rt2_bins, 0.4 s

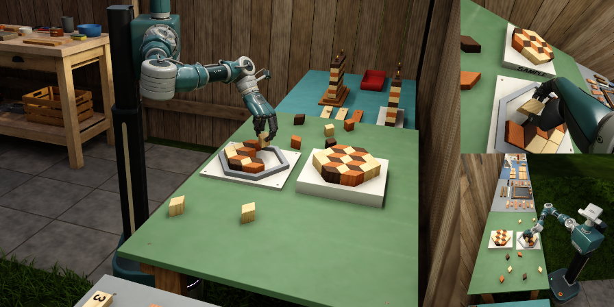R 420 -360 89, 0 0 -100, 63 -77 0, 30, tips 14 24 124, 24 69 125, 6 70 125, -10 42 56, -22 42 51. Base. Camera 298 -1746 650, 1 91 -41, 100 0 1

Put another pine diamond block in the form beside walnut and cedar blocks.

0 127 128 122 130 125 125 214 128 128 128 128 128 128 128 128 128 128 128 128 128 128 128 128 128 128
